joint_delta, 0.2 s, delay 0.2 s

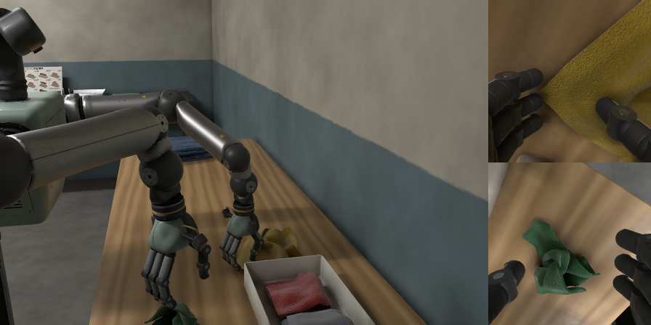R joints 140 73 -128 132 -84 10 -69, 408 -360 200, 13 0 -99, -81 -57 -10, 79, tips 0 -49 145, 23 47 147, 0 48 147, -23 47 147. L joints 96 2 -121 67 -64 18 0, 596 21 26, -1 0 -100, 93 37 -1, 46, tips 0 32 145, 23 -31 147, 0 -31 147, -23 -31 147. Torso joints 705. Base. Camera 377 -1132 674, 18 94 -29, 98 -19 0

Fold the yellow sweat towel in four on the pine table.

R500500500500500500500501t500500500i500500500m500500500r500500500 L494499498498503496500501t500500500i500499500m500499500r500499500
